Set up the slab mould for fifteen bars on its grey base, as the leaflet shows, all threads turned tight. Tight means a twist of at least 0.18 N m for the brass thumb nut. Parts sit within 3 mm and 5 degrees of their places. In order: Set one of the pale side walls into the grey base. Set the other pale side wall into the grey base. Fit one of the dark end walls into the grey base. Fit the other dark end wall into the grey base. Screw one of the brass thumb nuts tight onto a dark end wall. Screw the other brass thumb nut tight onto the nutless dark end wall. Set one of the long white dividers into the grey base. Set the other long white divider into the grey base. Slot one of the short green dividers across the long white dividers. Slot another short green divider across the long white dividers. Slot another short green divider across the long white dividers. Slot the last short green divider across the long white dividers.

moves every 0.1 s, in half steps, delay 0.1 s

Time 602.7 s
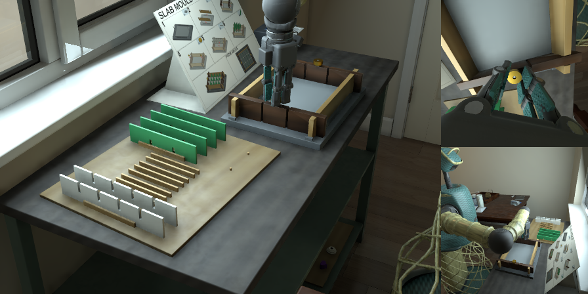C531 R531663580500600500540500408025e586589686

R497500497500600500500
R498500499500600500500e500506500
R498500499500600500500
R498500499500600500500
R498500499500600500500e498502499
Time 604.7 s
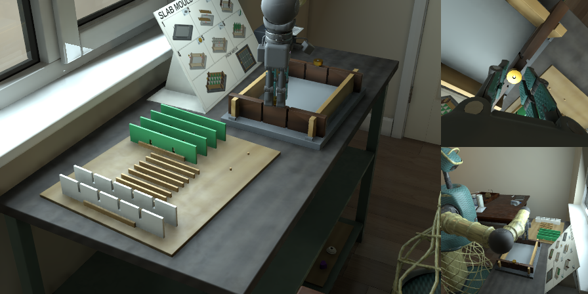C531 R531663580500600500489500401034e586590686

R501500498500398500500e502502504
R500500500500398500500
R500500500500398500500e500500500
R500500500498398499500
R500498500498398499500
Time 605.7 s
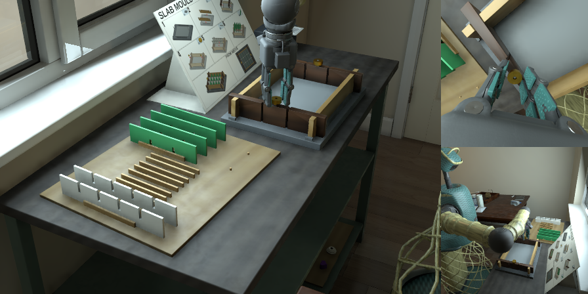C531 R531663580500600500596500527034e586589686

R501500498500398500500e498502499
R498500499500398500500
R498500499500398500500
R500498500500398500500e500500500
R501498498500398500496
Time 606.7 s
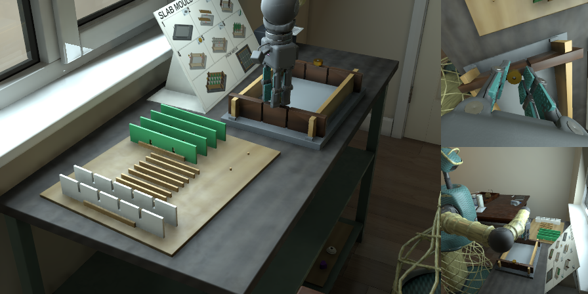C531 R531663580500600501457500590030e585589685

R501500498
hold
hold
hold
R500500500502542501489e498504499
R500500500502586501500
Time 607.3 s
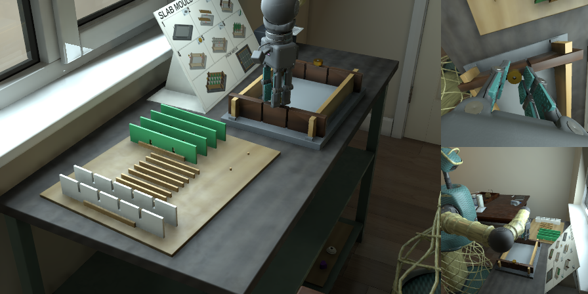C531 R531663580501600501455500590030e585588685

R500500500500602500500
R500502500500602500500e502504501
R501502498502602501500
R501502498503602500500e497504497
R500502497501602498490
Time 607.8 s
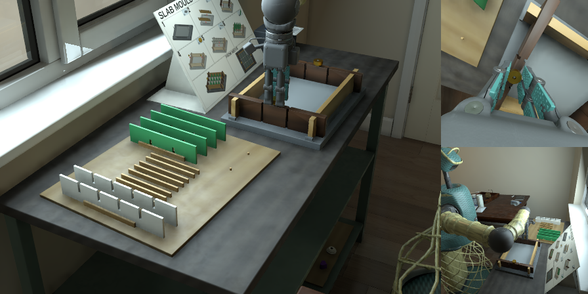C531 R531663580500600501543499590025e586588685

R500502497500602500500e498506499
R500502497500602500500
R498502499500602500500e500504500
R498502499500602500500
R498502499501602498500e498504499
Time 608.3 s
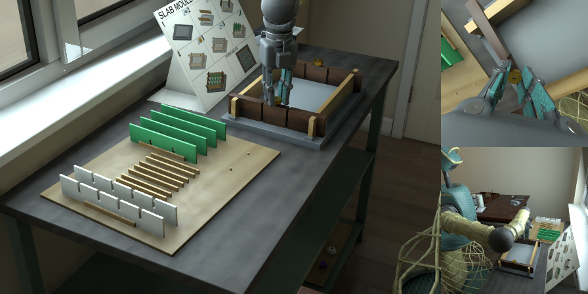C531 R531663580501600501599499515025e585589685

R500502497503602500500
R500502497502602501500e500504500
R498502499500602500500
R498502499500602500500e502506501
R498502499502602501500
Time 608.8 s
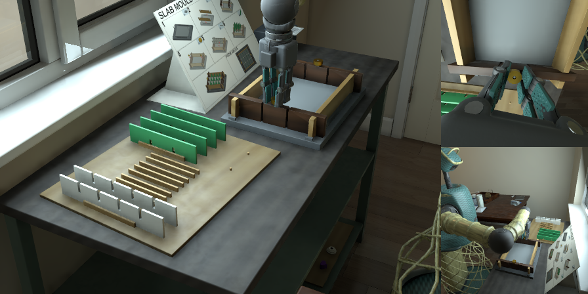C531 R531663580501600500568499427025e586589686

R498502499502602501500e500502500
R498502499503602500500
R498502499503602500500e497500497
R498502499503602500500
R498500499503602500500e497504497
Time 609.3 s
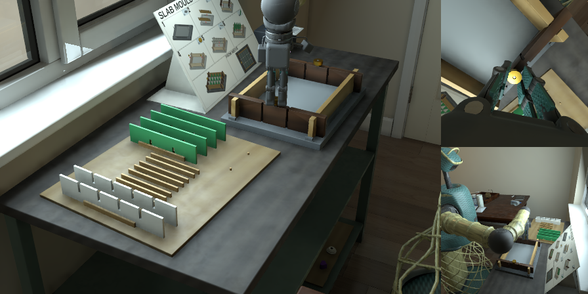C531 R531663580501600500478500402025e586590686

R498500499503604500500
R498500499501602498500e498504499
R498500499501602498500
R498500499501602498500e498502499
R498500499501602498500
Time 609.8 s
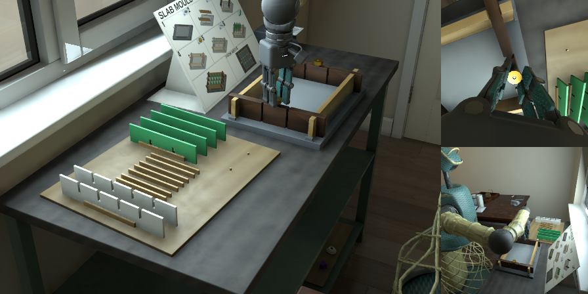C531 R531663580500600500407500464025e586590686

R498500499501564498510
R500500500500482500509e500504500
R500500500500420500500
R500500500500400500500
R500500497498398499500e498502499
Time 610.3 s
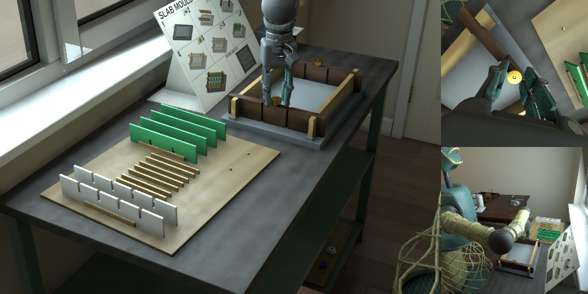C531 R531663580500600500402500481034e586590686

R500500497498398499500
R500500500500398500500
R500498500499398502500e502498501
R501500498497398500500
R502502501498398499500e500504500
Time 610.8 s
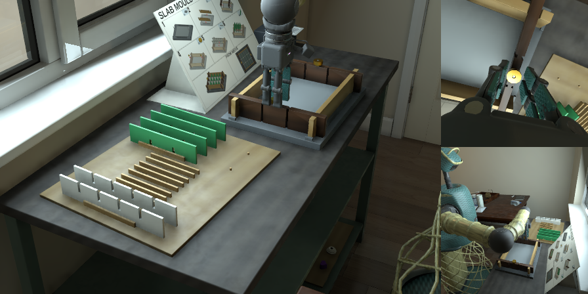C531 R531663580500600500461500408034e586589686

R500500500500398500500
R501500498500398500500e498500499
R500498500500398500500
R500500500498398499500
R500500500497398500500e502502501
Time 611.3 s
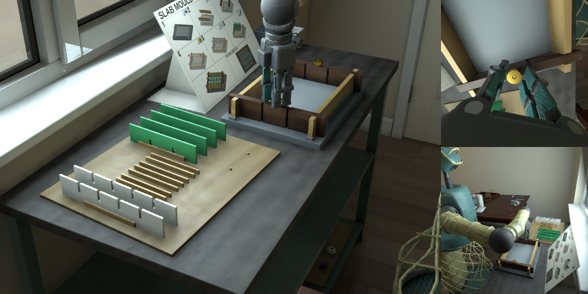C531 R531663580501600501546500411034e585589685

R501500498499398502500
R500500500500398500500e498502499
R500500500500398500500
R500500500498398499500
R500498500498398499500e500498500
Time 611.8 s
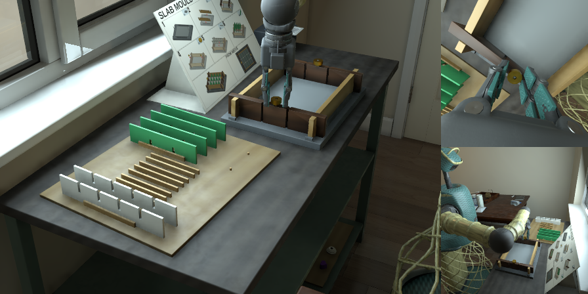C531 R531663580501600501599499488034e585589685

R500500497500398500500
R498500499500398500500e498500499
R500498500498398499500
R500498500497398500500e503500503
R500500500499398502500
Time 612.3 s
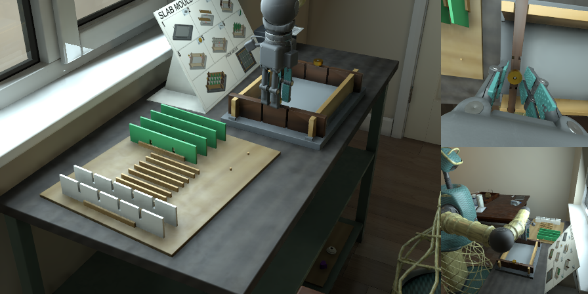C531 R531663580501600501566499575034e585589685

R501500498500398500496e498502499
R501500498500398500500
R500500500498400499500e500502500
R500500500500432500500
hold
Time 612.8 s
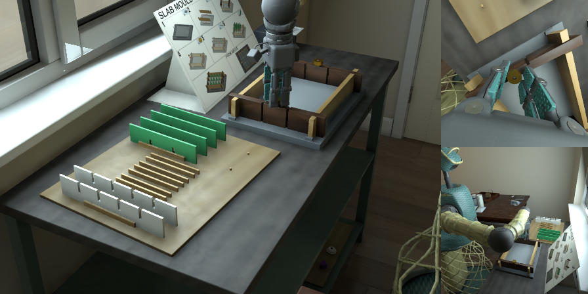C531 R531663580500600501466500594030e585589685

R501500498500496500500
hold
hold
hold
R498500499500544500489
R498500499500586500500e500502500
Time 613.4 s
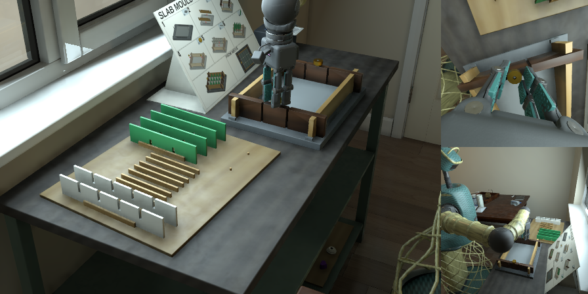C531 R531663580500600501455500589030e585589685

R500500500502600501500
R498500499502602501500e500502500
R498500499500604500500
R498500499500604500500e500506500
R498500499502602501490
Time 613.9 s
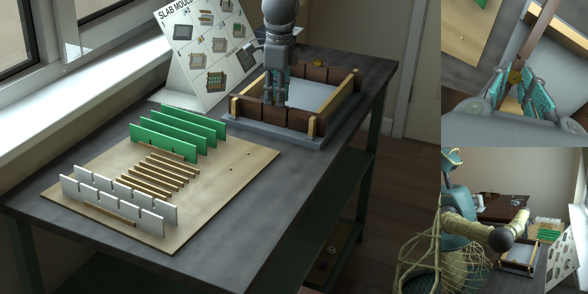C531 R531663580500600500543499590025e586589685

R498500499502602501500e498504499
R498500499502602501500
R498500499500602500500e500500500
R498500499500602500500e500504500
R498500499500602500500
